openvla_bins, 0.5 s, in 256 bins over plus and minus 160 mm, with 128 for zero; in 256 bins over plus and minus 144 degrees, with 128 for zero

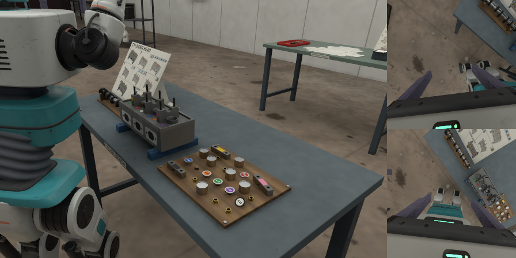R -430 -401 954, -1 90 43, 99 7 -13, 128. L -767 -353 1089, -1 90 43, 99 7 -13, 128. Base. Camera 504, 1 -90 -43

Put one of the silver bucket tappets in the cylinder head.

128 128 128 128 128 128 255 128 128 128 128 128 128 255 128 128 112
